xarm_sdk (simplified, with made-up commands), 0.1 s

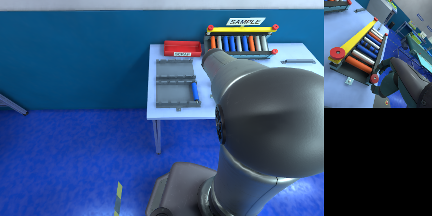R 446 44 66, 0 0 -100, 27 -96 0, 41, tips 15 19 124, 23 74 125, 6 75 125, -10 40 66, -21 39 60. Base. Camera 6 178 573, 50 18 -85, 34 -94 0
arm.set_servo_cartesian([446.0, 43.7, 65.9, -180.0, -0.3, 15.8])
arm.set_gripper_position(359)
arm.move_thumb(15.2, 19.1, 124.1)
arm.move_index(23.4, 74.5, 125.5)
arm.move_middle(5.9, 74.8, 125.0)
arm.move_ring(-10.1, 40.3, 65.9)
arm.move_little(-21.4, 39.1, 59.6)
base.move(0.0, 0.0, 0.0)

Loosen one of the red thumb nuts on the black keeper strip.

arm.set_gripper_position(192)
arm.move_thumb(15.7, 30.6, 123.1)
arm.move_index(23.4, 66.0, 125.0)
arm.move_middle(5.9, 66.8, 124.5)
arm.move_ring(-10.2, 40.4, 65.7)
arm.move_little(-21.1, 38.9, 59.7)
